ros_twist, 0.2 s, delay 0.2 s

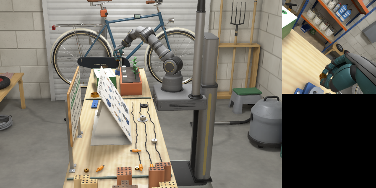R 411 -441 130, 4 -2 -100, 97 -22 5, 7, tips 13 29 104, 20 50 105, 5 45 105. Base. Camera 405 2078 766, -6 -94 -34, -100 7 0

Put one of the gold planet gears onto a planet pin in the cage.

twist: {linear: {x: 0.002, y: -0.024, z: -0.089}, angular: {x: 0.00, y: 0.00, z: 0.00}}
gripper: {position: 0.000}
thumb: {thumb_x: 0.000, thumb_y: 0.000, thumb_z: 0.000}
index: {index_x: 0.000, index_y: 0.000, index_z: 0.000}
middle: {middle_x: 0.000, middle_y: 0.000, middle_z: 0.000}
cmd_vel: {linear: {x: 0.000, y: 0.000}, angular: {z: 0.00}}
